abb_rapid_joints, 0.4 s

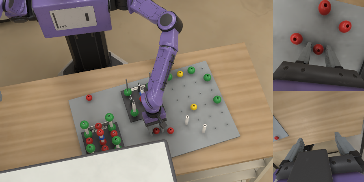R joints 156 -3 -23 77 42 -98 8, 528 -364 1089, 0 0 -100, 0 -100 0, 94. L joints 108 42 55 76 79 70 22, 653 308 827, 28 5 -96, 17 -99 0, 42. Torso joints 649. Base. Camera 1349 203 2542, -47 2 -88, 12 99 -4
T_ROB_R: MoveAbsJ [155.5,-2.9,-23.3,76.6,42.1,-98.3,8.0], vmax, fine, tool0;
T_ROB_R: g_MoveTo 94.0;
T_ROB_L: MoveAbsJ [108.2,41.5,55.0,75.9,79.1,69.9,22.3], vmax, fine, tool0;
T_ROB_L: g_MoveTo 41.8;
Set_torso [648.5];
Set_base [0.0,0.0,0.0];

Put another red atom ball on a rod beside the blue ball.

T_ROB_L: MoveAbsJ [109.0,41.6,55.0,76.0,79.3,70.7,21.8], vmax, fine, tool0;
T_ROB_L: g_MoveTo 20.8;
Set_base [0.1,0.0,0.0];
